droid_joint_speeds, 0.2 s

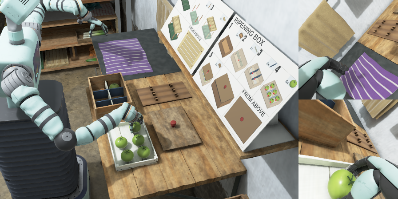R joints 42 48 -35 88 91 -68 -5, 543 -208 34, 0 0 -100, 61 79 0, 57, tips 12 1 105, 18 72 105, 4 70 106. L joints -3 93 24 133 99 -88 77, 396 364 257, 0 -1 -100, -100 -9 0, 81, tips 12 8 104, 18 -87 105, 3 -87 106. Torso joints 250. Base. Camera 438 -1366 1149, 12 77 -63, 99 -15 0

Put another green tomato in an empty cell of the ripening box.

[0.00, 0.00, 0.00, 0.00, 0.00, 0.00, 0.00, 0.31, -0.001, 0.009, 0.000, 0.002, -0.013, 0.000, 0.000, 0.005, -0.002, 0.00, 0.00, 0.00, 0.00, 0.00, 0.00, 0.00, 0.00, 0.000, 0.000, 0.000, 0.000, 0.000, 0.000, 0.000, 0.000, 0.000, 0.000, 0.000, 0.000, 0.00]
